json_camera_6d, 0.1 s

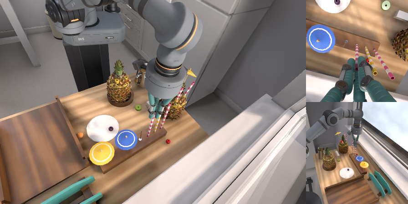R 4 41 539, -15 62 77, -11 -78 61, 8. Base. Camera 638, 15 -62 -77
{"arm": {"position": [0.004, 0.041, 0.539], "rotation": [-0.983, -0.011, -0.185, -0.106, -0.784, 0.612], "gripper": 0.008}, "base": [0.000, 0.000, 0.000]}

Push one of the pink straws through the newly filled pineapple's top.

{"arm": {"position": [0.005, 0.038, 0.535], "rotation": [-0.982, -0.011, -0.186, -0.107, -0.784, 0.611], "gripper": 0.009}, "base": [0.000, 0.000, 0.000]}
